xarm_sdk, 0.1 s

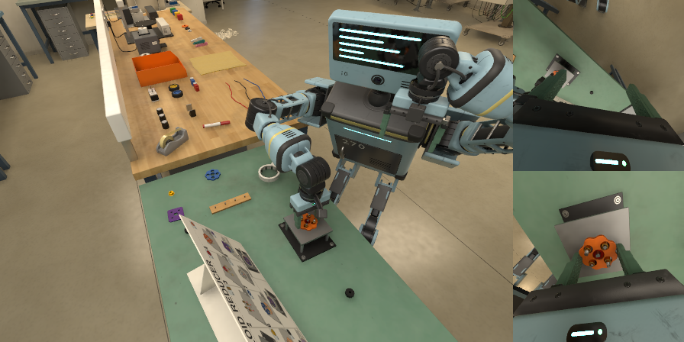R 543 -39 83, 0 1 -100, 86 -50 0, 62. L 378 137 363, 0 1 -100, 0 100 1, 110. Base. Camera 1067 167 809, -59 -45 -68, -57 82 -5
right.set_servo_cartesian([543.4, -39.2, 82.8, 180.0, -0.4, 59.8])
right.set_gripper_position(482)
left.set_servo_cartesian([377.9, 137.2, 363.4, 179.6, -0.1, 180.0])
left.set_gripper_position(850)
base.move(0.0, 0.0, 0.0)

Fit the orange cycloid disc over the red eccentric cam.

right.set_servo_cartesian([543.4, -39.2, 78.8, 180.0, -0.4, 59.7])
right.set_gripper_position(406)
left.set_servo_cartesian([378.0, 136.9, 363.6, 179.6, -0.1, 180.0])
